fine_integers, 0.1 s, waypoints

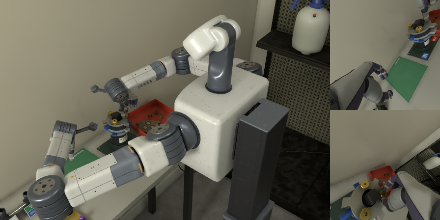R 547 -63 173, 1 0 -100, 42 -91 0, 8, tips 13 30 124, 17 62 125, 7 45 63, -11 43 56, -22 41 51. L 523 259 181, 0 0 -100, -91 41 0, 38, tips 15 -20 124, 24 -73 125, 6 -73 125, -10 -40 66, -22 -39 59. Base. Camera -473 859 1227, 52 -60 -61, -76 -65 -1
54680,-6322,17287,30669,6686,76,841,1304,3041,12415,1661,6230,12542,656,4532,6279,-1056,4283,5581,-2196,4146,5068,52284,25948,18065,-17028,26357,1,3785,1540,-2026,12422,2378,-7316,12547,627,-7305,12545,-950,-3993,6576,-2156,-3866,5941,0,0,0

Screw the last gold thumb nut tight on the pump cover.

54594,-6316,17272,30678,6674,74,0,1304,3138,12416,1661,6128,12541,656,4449,6281,-987,4225,5633,-2124,4054,5135,52199,25976,18100,-17075,26335,18,3836,1536,-2037,12423,2379,-7376,12551,634,-7361,12559,-954,-4000,6578,-2115,-3841,5941,-1,-5,0
